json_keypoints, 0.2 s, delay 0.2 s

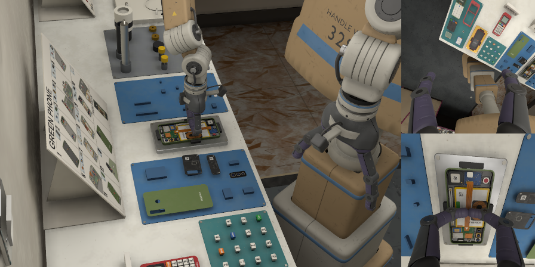R 185 -385 18, 1 2 -100, 49 87 2, 0, tips 0 -7 130, 0 6 130. L 386 136 416, 0 0 -100, 0 -100 0, 126, tips 0 75 146, 0 -74 147. Base. Camera 1002 404 1096, -53 -49 -69, -72 69 6
{"right": {"points": [184.4, -387.5, 138.1, 180.4, -393.8, 17.9, 190.1, -376.3, 18.3], "thumb": [0.0, -7.1, 129.6], "index": [0.0, 6.3, 130.2]}, "left": {"points": [386.3, 135.9, 536.4, 386.0, 63.0, 416.3, 386.1, 209.1, 416.5], "thumb": [0.0, 74.6, 146.0], "index": [0.0, -74.0, 146.6]}, "base": [0.0, 0.0, 0.000]}

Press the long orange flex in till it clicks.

{"right": {"points": [184.2, -387.5, 128.2, 180.3, -393.8, 8.0, 190.1, -376.2, 8.4], "thumb": [0.0, -3.9, 127.8], "index": [0.0, 2.3, 127.9]}, "left": {"points": [385.9, 136.4, 536.5, 385.6, 63.5, 416.4, 385.7, 209.6, 416.6]}, "base": [0.1, 0.1, 0.000]}
